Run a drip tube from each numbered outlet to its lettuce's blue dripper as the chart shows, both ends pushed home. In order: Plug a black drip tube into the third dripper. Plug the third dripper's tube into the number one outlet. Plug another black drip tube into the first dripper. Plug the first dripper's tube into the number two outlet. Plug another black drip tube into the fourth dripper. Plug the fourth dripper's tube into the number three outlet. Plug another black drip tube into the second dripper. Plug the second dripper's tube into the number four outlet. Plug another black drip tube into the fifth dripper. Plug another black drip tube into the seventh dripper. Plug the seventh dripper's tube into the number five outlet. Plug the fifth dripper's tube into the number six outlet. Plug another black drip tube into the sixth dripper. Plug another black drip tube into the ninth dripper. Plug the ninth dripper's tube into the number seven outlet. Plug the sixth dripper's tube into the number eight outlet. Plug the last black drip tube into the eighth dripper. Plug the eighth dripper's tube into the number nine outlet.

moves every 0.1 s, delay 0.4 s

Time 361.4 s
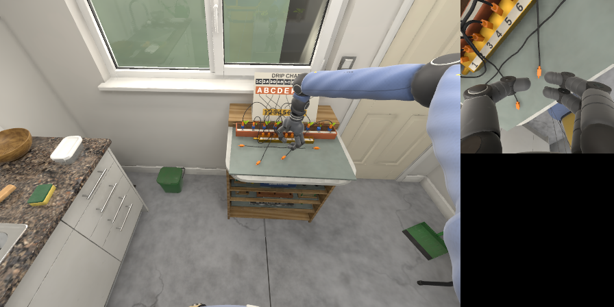C547 R582692449500600500566500425022t500477659i515521660m485521660e626556360

R500532498e487522504
R499521498
R499510499501500499500
R500503499
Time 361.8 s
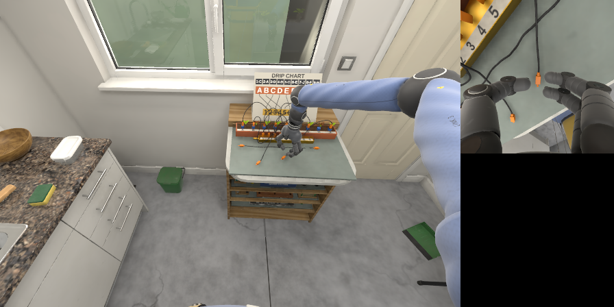C547 R582708448500600500566500425022t500477659i515521660m485521660e623565361

hold
hold
R499501498t500507500i500495500m500495500
R499502498
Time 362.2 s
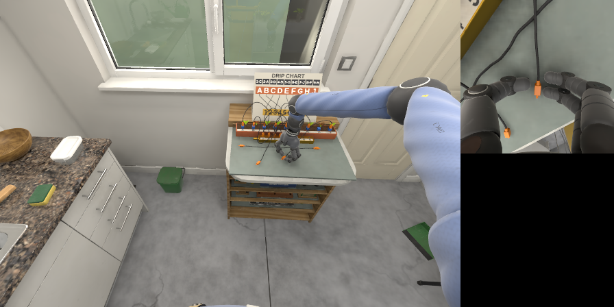C547 R583716448500600500566500425022t500477659i515521660m485521660e620571362

R499501499i500495500m500495500
R499501499t500503500i500495500m500495500
Rt500503500i500495500m500495500
Ri500495500m500495500
Rt500498500i500495500m500501500
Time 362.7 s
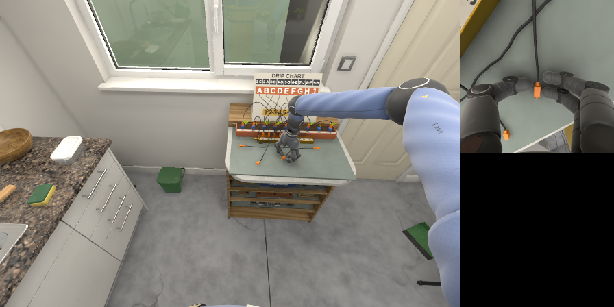C547 R583717448500600500566500425014t500482659i515518660m485518660e620571362

Ri500495500m500501500
R499498499i500495500
R499495499i500495500
R499489499i500495500
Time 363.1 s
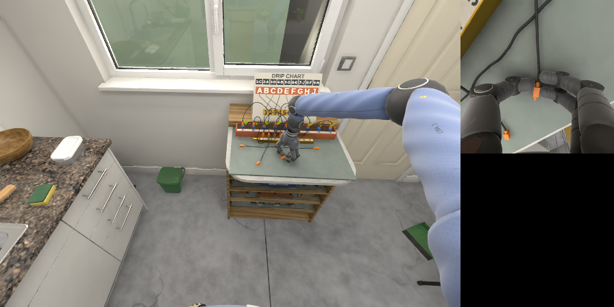C547 R583717448500600500566500425006t500485659i515512660m485515660e620571363

R499484498t500502500i500500499
R499482498t500505498i500498499m500497499
R499485499t500507497i500497498m500495498
R499490499t500505498i500497499
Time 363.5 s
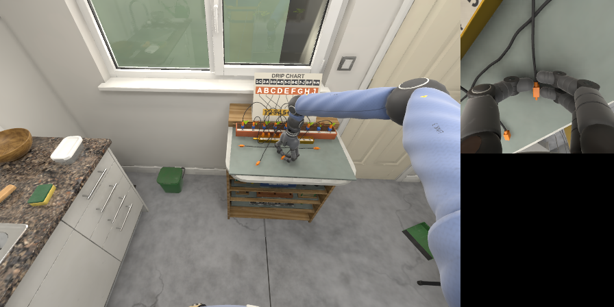C547 R583716448500600500566500425007t500482659i515507660m485516660e620571362

hold
hold
Rt500505498i500497499
R499497499t500505497m500495498
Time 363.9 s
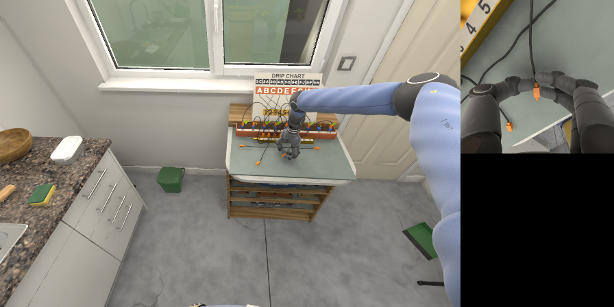C547 R583710448500600501566500425003t500485658i515505659m485515660e622567362

R499492499503499498500i500497498
R499485498506498496500t500506497
R498473497511497492500i500497498m500494498
R499461498515497488500
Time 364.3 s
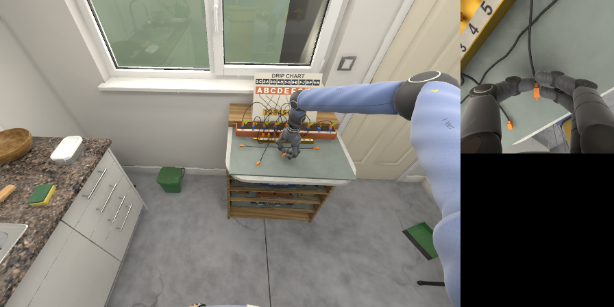C547 R583710448500600500566500425002t500485659i515505659m485515660e622567362

R499452497519496485500t500507496i500496498
R499448498522495483500i500495498m500494498
R502449503523492484500t500507496m500493497
R506452509522490485500t500508496i500494497m500492497e515486490
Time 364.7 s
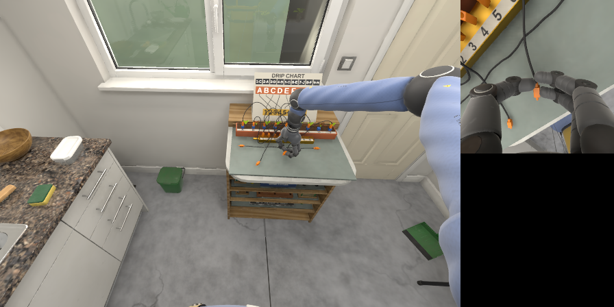C547 R583704447507599509568502427002t500485659i515504659m485515660e627561360

R513457518521487487500t500509495i500494496m500492496e523493485
R517463525520484489500i500493496e533500477
R522473530517483492500t500509495m500491496e540508471
R525483531514482494500e537506473
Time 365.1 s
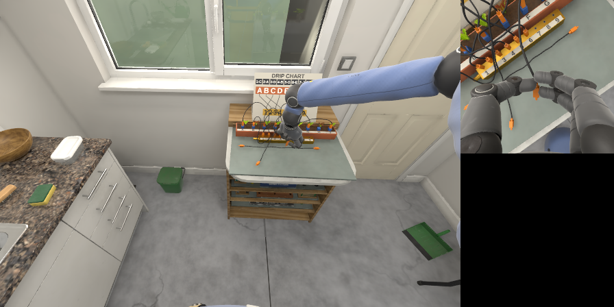C547 R584683449525588541576508435000t500487658i515503659m485513660e633547357

R527494534512482496500
R528503537510481497500e526515478
R526515537508481498500e525537479
R525524534509481499500
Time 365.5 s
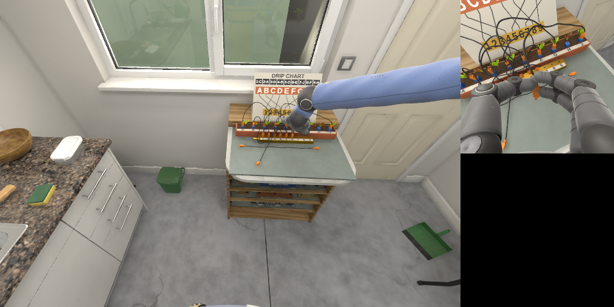C547 R591667460526568568589511456000t500487658i515503659m485513660e646545348

R520534527512483500500e505544494
R513540518516487501500e495553502
R507543510519491501500
R503541505521495501500
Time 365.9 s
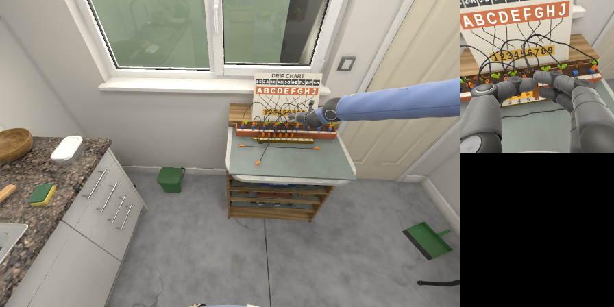C547 R601668476510558581598510481000t500487658i515503659m485512660e656551339

R501536503519498501500
R501528503515499501500
R500517504510499500500
R499509503
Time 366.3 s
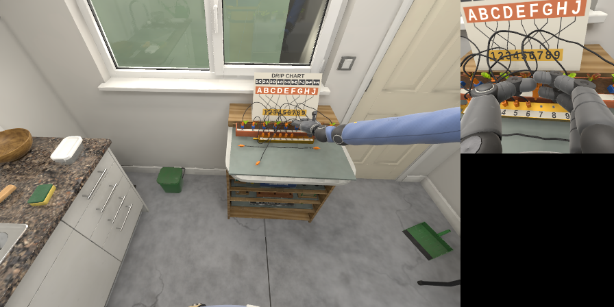C547 R606684485494541591599512502000t500487658i515503659m485512660e655569339

R499503502503500500500
R499500501
hold
hold
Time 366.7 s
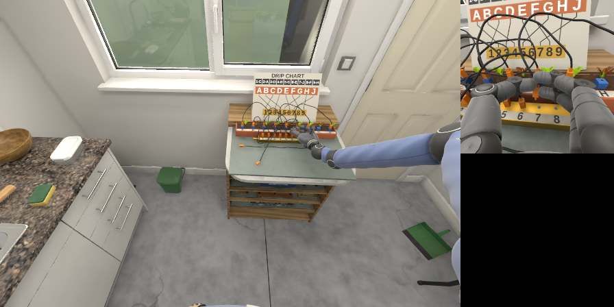C547 R607696487491522597599512507000t500487658i515503659m485512660e646589341

hold
R500501496501498497500t500511494i500492496m500490495
R500505493503497494500t500515490i500489493m500487492
R501507491504496493500t500516490i500488493m500486492
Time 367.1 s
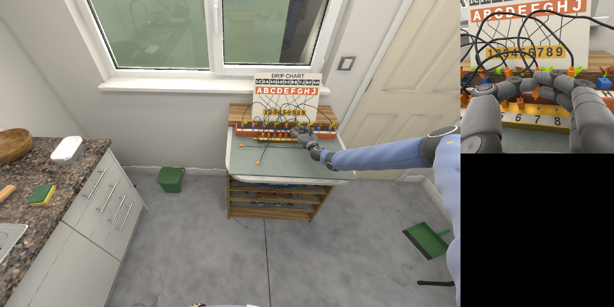C547 R607697488491520598599512507000t500487658i515503659m485512660e645592342

R500506492504496493500
R500505497503497495500
R498504501t500516489
R498503500
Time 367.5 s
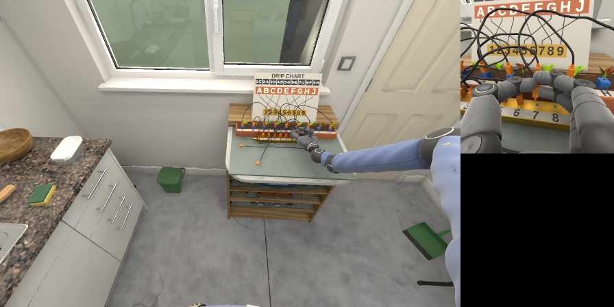C547 R607699487489518598599508510000t500487658i515503659m485512660e644594342

R499502499
hold
hold
Rt500515490i500489493m500487493
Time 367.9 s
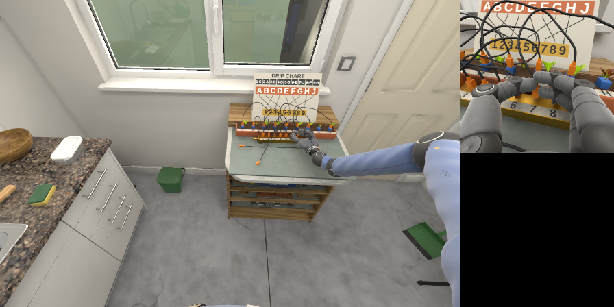C547 R607702486486515598599501514000t500488658i515503659m485512660e642597342

R499500498t500512493i500491495m500489495
R499500496t500510494i500493496m500491496
R499501495t500509495i500494497m500492496
R500501495t500508495
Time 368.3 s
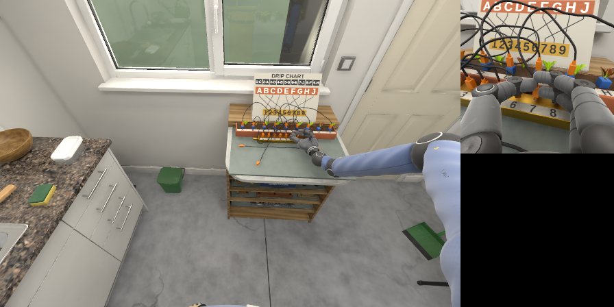C547 R608702487486515598599501514000t500488658i515503659m485512660e642598343

Rt500507496i500495497m500493496
R499502497i500495498m500493497
R499502497t500506497i500496498m500494497
hold
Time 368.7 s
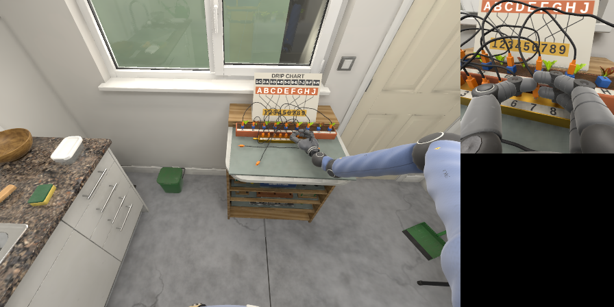C547 R608702486486515598599501514000t500487659i515502659m485512661e642597342

hold
R499500497501500500500t500507496i500495497m500493496
R499499497502500500500t500511493i500492495m500490494
R499501498t500513492i500490494m500488493
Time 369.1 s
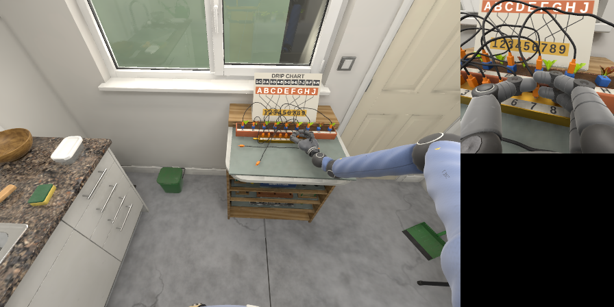C547 R608702485486515598599501514000t500487659i515502660m485513661e642598342

R499504498
R499508497500500500500t500514491
R499511497
R499514497
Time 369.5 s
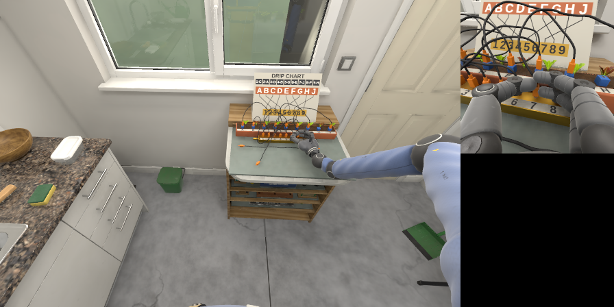C547 R608702485486513598599501514000t500487659i515502660m485512661e642599342

R499513498m500488493
R499513498
R499512498
R499506498e497502502
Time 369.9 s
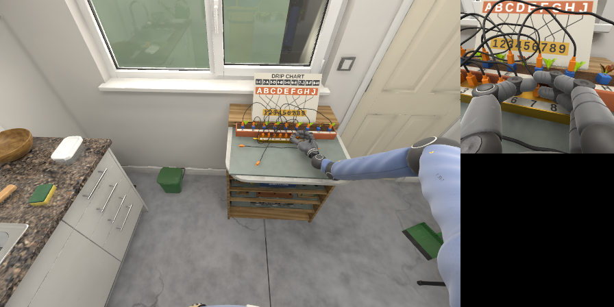C547 R608704486486512598599501514000t500488659i515502660m485512661e641601343

R499501497
R499499497
hold
hold
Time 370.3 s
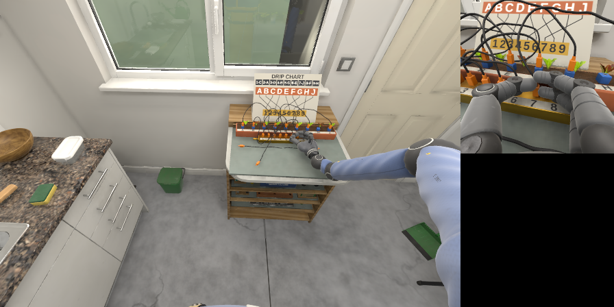C547 R608704487486512598599501514000t500488659i515502660m485512661e640603344

R498496498
hold
hold
R499497498
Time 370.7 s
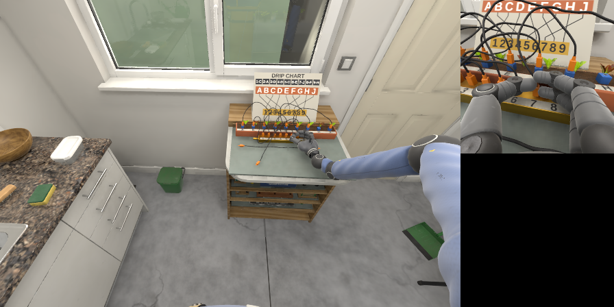C547 R608703485486513598599501514000t500488659i515502660m485512661e641600342

hold
hold
hold
hold
hold
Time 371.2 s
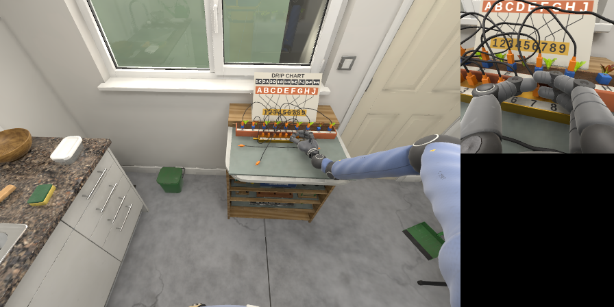C547 R608703485486513598599501514000t500488659i515502660m485512661e641599342

Rt500507494i500498496m500493495
Rt500497498i500510499m500503498
Rt500490500i500518501m500508499
Rt500489501i500518502m500509500
Ri500511501
Rt500497500i500504500m500503500
hold
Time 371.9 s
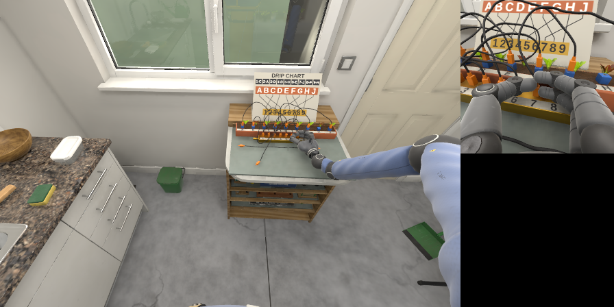C547 R608703485486513598599501514000t500488658i515505658m485513660e641599342

Rm500499500
R499498496500502500500t500501500
R499496493500504500500
R500490489500507500500
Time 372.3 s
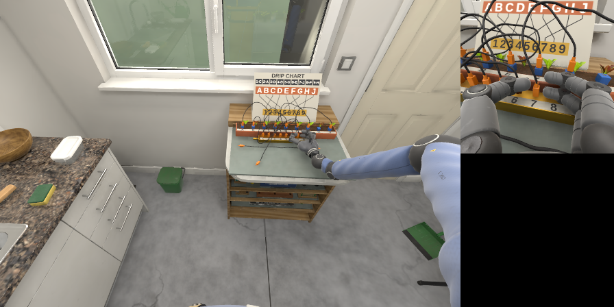C547 R608703485486513598599501514022t500477658i515521660m485522660e641599342

R499483486499511500500
R496475484498514500500
R492470482497515501500
R483472479493511504500
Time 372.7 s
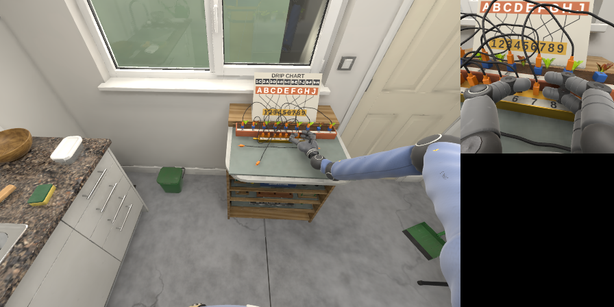C547 R608703483490513599600501510021t500478658i515521660m485521660e642599342

R474476477489505507500
R463482475483498509500
R457489473479493512500e525469484
R458493475477494513500e515468493
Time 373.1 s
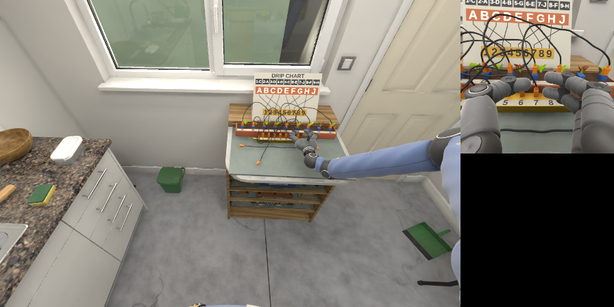C547 R606693476509517598599503490021t500478658i515521660m485521660e648591340

R461496477476496512500
R461497478475497511500e498478506
R462498477474500510500e486471518
R461498478473503509500e477473526
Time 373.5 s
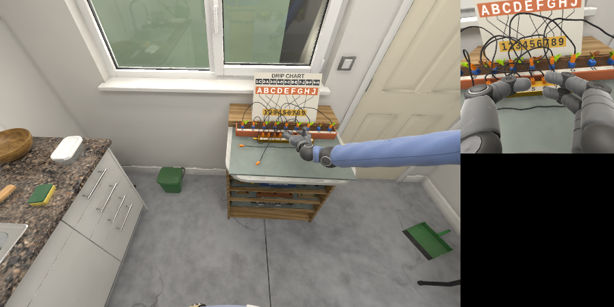C547 R591688465502542591598515490021t500478658i515521660m485521660e658579334

R459500478470506508500e469481531
R458501476467509507500e459488536
R456501476466513504500e448490542
R456503476466516502500e438495544
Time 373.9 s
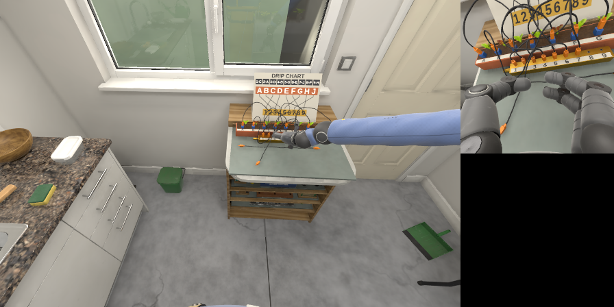C547 R574688455492569572595526485021t500478658i515521660m485521660e658568336

R459503478469516499500e433501542
R464503480473515497500e435502536
R472503484480512497500e445501528
R482502489487509497500e460501518
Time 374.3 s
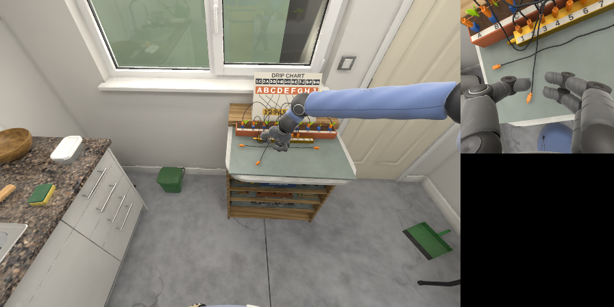C547 R557689444492593536589523460021t500478658i515521660m485521660e643561350

R491499494493505498500
hold
hold
R499499499499500500500
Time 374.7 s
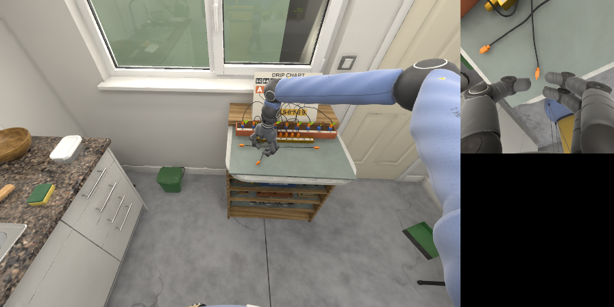C547 R545691436499600505579504438021t500478658i515521660m485521660e620561363

hold
hold
R500508500
R501520501
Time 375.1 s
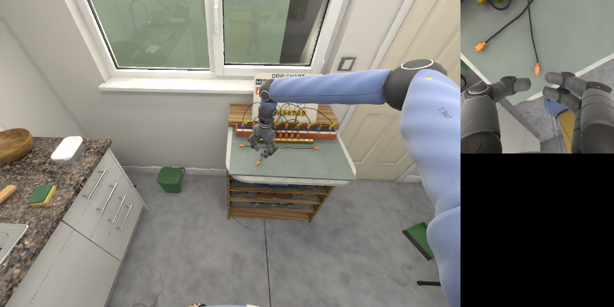C547 R543693435500600500577500436021t500478658i515521660m485521660e614561366

R502533503
R502539505
R502538503
R500531501
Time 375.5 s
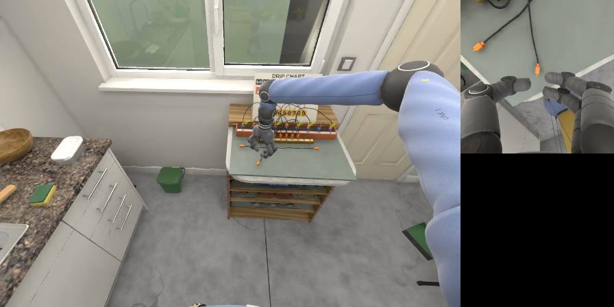C547 R544696436500600499577500436021t500478658i515521660m485521660e613562366

R500521499
R500511499
R500503499501501500500
hold
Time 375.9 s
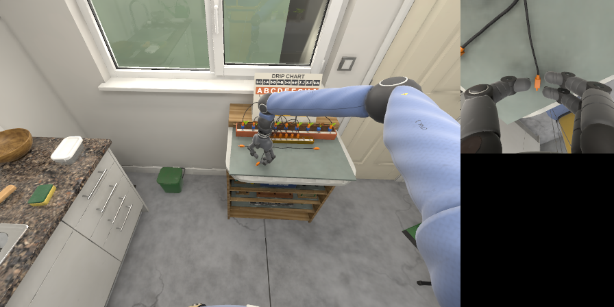C547 R545712437500600499577499436021t500478658i515521660m485521660e609572367

hold
hold
R498500499t500504500i500495500m500495500
R498501498
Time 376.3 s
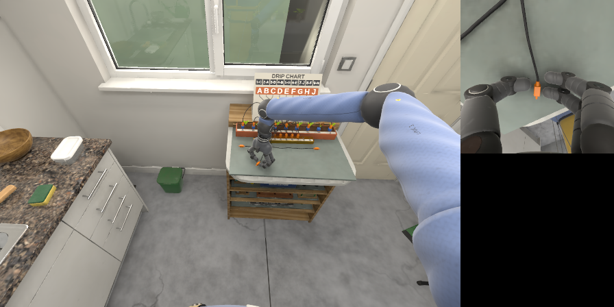C547 R545717438500600500576500435021t500478658i515521660m485521660e608577367

Rt500504500i500495500m500495500
R499500498t500503500i500495500m500495500
Rt500503500i500495500m500495500
Rt500503500i500495500m500495500
Rt500498500i500495500m500501500
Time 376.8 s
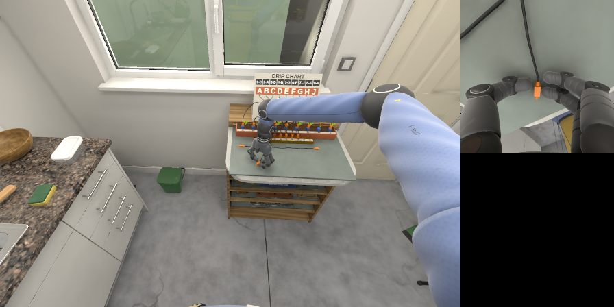C547 R545717437500600500576500435015t500481658i515518660m485517660e608577367

Ri500495500m500501500
R499498499i500495500
R499494499i500495500
R499489499i500495500
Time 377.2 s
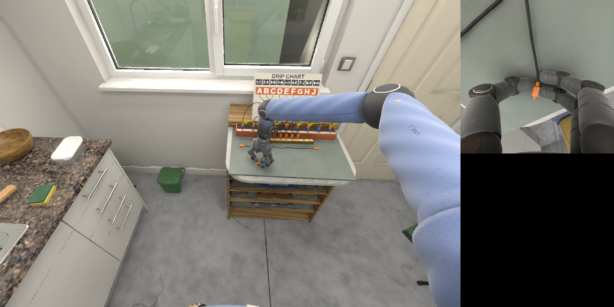C547 R545717437500600500576500435007t500484659i515513660m485514660e608577367

R499484499t500501500i500498500
R499483499t500505498i500498498m500497498
R499485499t500508496i500497497m500494497
R499491499t500506498i500498498m500496498
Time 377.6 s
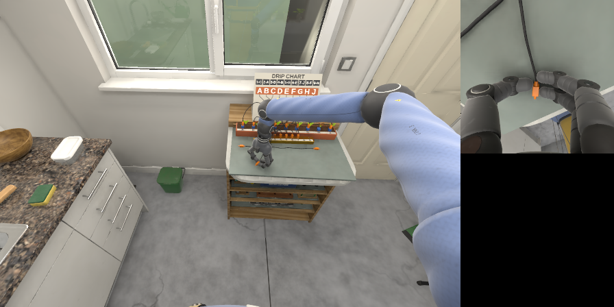C547 R545717437500600500576500435007t500481659i515507660m485514660e608577367

Ri500498499m500496499
hold
hold
Rt500505498i500497499m500495498
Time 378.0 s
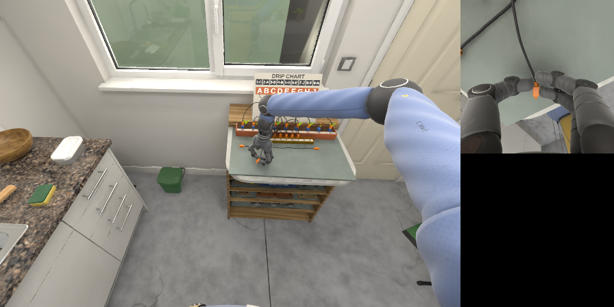C547 R545711437500600500576500435004t500483658i515505659m485514659e610573367

hold
R500497499501499499500
R503494500503498499500t500505497i500496498m500494498
R508489503506497499500t500506497
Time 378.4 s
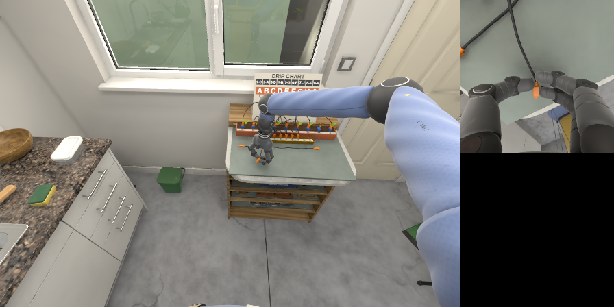C547 R545710437500600500576500435003t500484658i515505659m485514660e610573366

R517481507511495498500
R526476510516493496500
R534473513521490495500t500507497i500496498m500493497e540477483
R539472516524488494500i500495498
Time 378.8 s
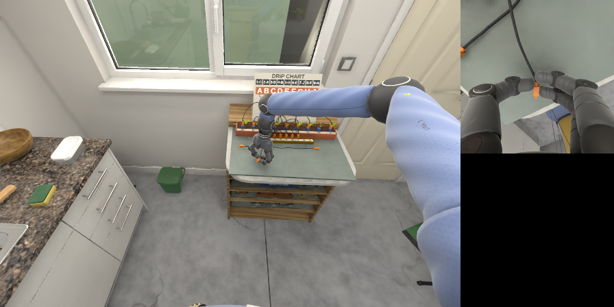C547 R545710437501600502577501437003t500484658i515505660m485514660e611572366

R543474518526487493500t500508496i500495497
R543478518527487493500t500509495i500494496m500492496
R542483517527487494500t500510495i500493496m500491496
R541487517526488494500t500510494m500490495e550517460
